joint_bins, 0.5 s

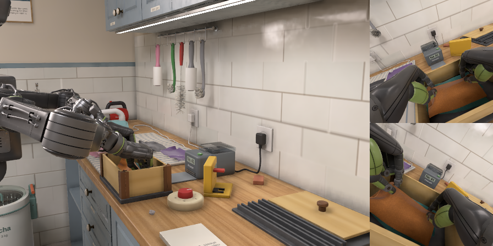R joints 72 78 -92 139 -160 60 -87, 429 -249 54, 28 16 -95, 96 -14 26, 0, tips 14 40 123, 17 54 124, 7 44 64, -10 42 57, -22 41 52. L joints 81 11 -91 111 32 -76 103, 436 -136 84, 10 -36 -93, -98 15 -16, 0, tips 16 -40 123, 16 -55 124, 7 -45 64, -10 -43 57, -22 -42 52. Torso joints 434. Base. Camera -85 -1236 406, 56 81 -17, 82 -57 -1

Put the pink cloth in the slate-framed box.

128 128 128 128 128 128 128 38 127 115 130 126 141 130 127 128 133 128 128 132 128 127 132 128 128 128 128 128 128 128 39 127 141 131 126 115 130 127 128 132 128 129 133 128 130 134 128 128 128 128
